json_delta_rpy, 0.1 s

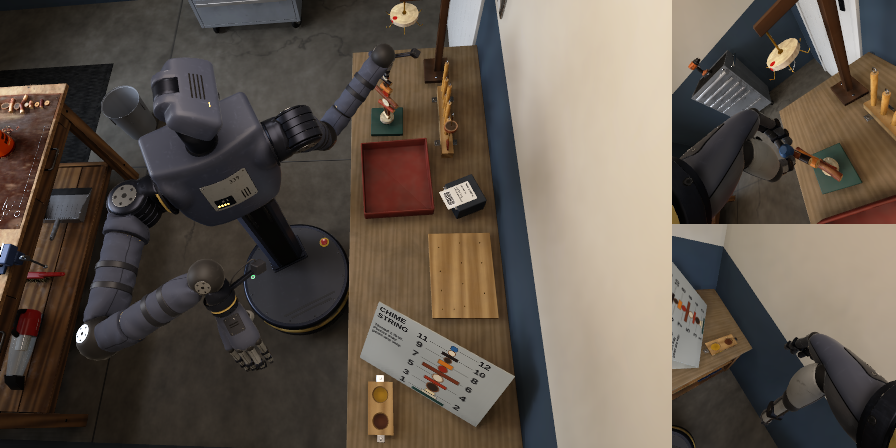R 497 -74 1362, 0 0 -100, 100 0 0, 96, tips 15 -12 123, 21 106 124, 4 106 125, -13 107 122, -28 104 102. L -227 632 1094, 0 0 -100, 93 -38 0, 16, tips 15 -31 124, 23 -61 125, 6 -62 125, -10 -40 63, -21 -40 57. Camera 783 125 2424, -39 7 -92, 43 90 -12

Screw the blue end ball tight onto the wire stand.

{"left": {"position": {"x": 0.1, "y": -0.7, "z": -0.3}, "rotation": {"roll": 0.0, "pitch": 0.0, "yaw": -9.2}, "grip": 0.01, "index": {"index_x": 0.5, "index_y": 1.1, "index_z": -0.1}, "middle": {"middle_x": 0.0, "middle_y": 1.3, "middle_z": 0.0}}}
